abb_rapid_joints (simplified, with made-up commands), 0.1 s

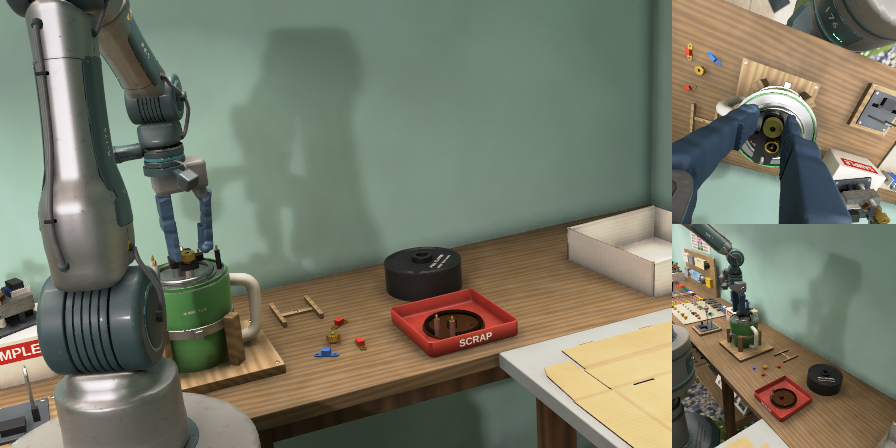R joints -6 3 126 0 51 -23, 404 39 225, -1 0 -100, -49 87 0, 32. Torso joints 171. Camera -866 -457 681, 93 17 -31, 15 -98 -10
MoveAbsJ [-6.0,3.0,126.2,-0.1,51.3,-23.4], v10, fine, tool0;
g_MoveTo 31.9;
Set_torso [170.9];

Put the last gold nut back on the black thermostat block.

MoveAbsJ [-3.4,2.3,123.7,-0.5,54.1,-28.3], v150, fine, tool0;
